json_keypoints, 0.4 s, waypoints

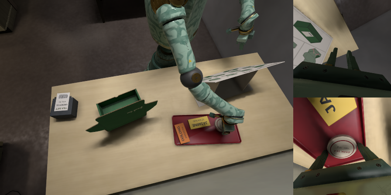R 582 -325 25, 23 13 -97, -48 88 0, 95. L 436 170 166, 40 22 -89, -7 97 21, 30. Base. Camera 279 -735 853, -20 33 -92, 83 56 2
{"right": {"points": [555.1, -340.5, 141.0, 610.0, -375.7, 25.0, 555.0, -274.5, 25.4]}, "left": {"points": [388.3, 142.9, 272.6, 434.4, 194.0, 171.1, 438.0, 145.5, 160.6]}, "base": [0.0, 0.0, 0.000]}

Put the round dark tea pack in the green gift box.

{"right": {"points": [554.3, -339.7, 137.2, 608.0, -373.3, 21.2, 555.4, -276.0, 21.4]}, "left": {"points": [388.0, 143.1, 272.8, 434.2, 194.1, 171.3, 437.8, 145.8, 160.8]}, "base": [-0.1, 0.0, 0.000]}
